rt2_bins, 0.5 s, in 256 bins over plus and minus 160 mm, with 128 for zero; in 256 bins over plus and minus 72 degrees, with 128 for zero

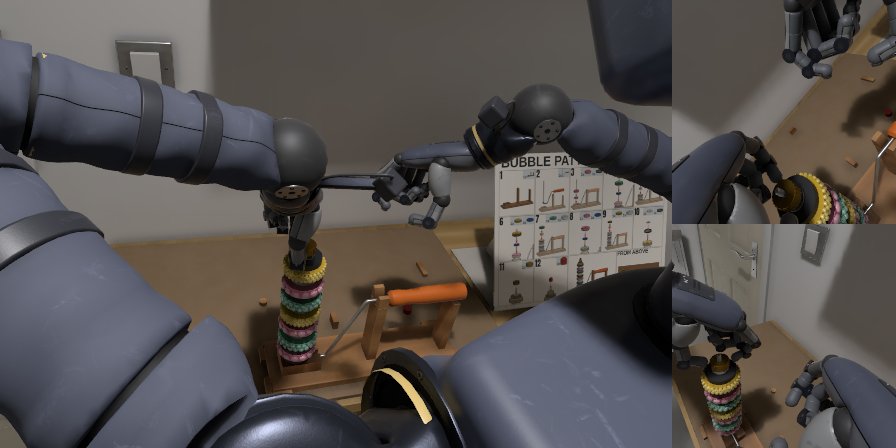R 443 -39 286, -22 39 -89, 87 50 0, 18, tips 17 23 107, 17 70 108, 6 43 74, -10 41 65, -21 39 60. L 444 94 249, 0 0 -100, -93 37 0, 18, tips 17 -24 107, 17 -70 108, 6 -44 74, -10 -40 66, -21 -39 60. Base. Camera -45 266 670, 74 -33 -58, -33 -94 11

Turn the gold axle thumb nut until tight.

0 128 128 128 128 128 128 206 128 128 128 128 128 128 128 128 128 128 128 128 128 128 128 126 129 128 128 128 228 206 128 128 128 128 128 128 128 128 128 128 128 128 128 128 128 128 128 128
